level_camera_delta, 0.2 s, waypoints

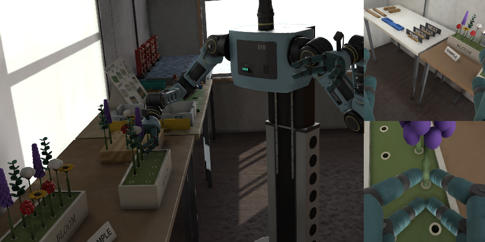R -192 632 1738, -22 62 -75, -96 0 29, 6, tips 20 -9 129, 19 13 131, -19 9 131, -19 -6 130. L 356 317 1378, -81 23 -54, -58 -13 81, 112, tips 19 66 131, 19 -66 131, -19 -66 131, -19 66 131. Base. Camera 752, -2 29 96, 100 8 0

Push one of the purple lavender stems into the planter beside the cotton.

R500480530501500500516t499491501i500507500m500509500r500488500 L502500502500500500500 B500500500
